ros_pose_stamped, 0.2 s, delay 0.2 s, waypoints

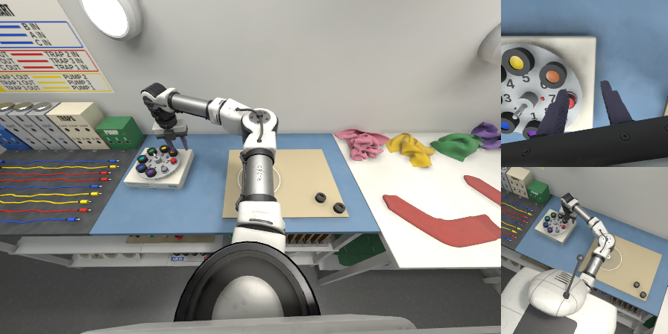R 773 279 113, 1 0 -100, 15 -99 0, 43. Base. Head -2 50. Camera 247 -3 600, 64 -2 -76, -3 -100 0
pose: {position: {x: 0.7733, y: 0.2790, z: 0.1135}, orientation: {x: 0.997, y: 0.074, z: 0.003, w: 0.002}}
gripper: {position: 0.0433}
base: {forward: 0.0000, left: 0.0000, turn_left: 0.000}
head: {pan: -0.033, tilt: 0.870}

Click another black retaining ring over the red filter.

pose: {position: {x: 0.7369, y: 0.1775, z: 0.1065}, orientation: {x: 0.999, y: 0.038, z: -0.001, w: 0.002}}
base: {forward: -0.0002, left: -0.0002, turn_left: 0.000}
head: {pan: -0.032, tilt: 0.869}
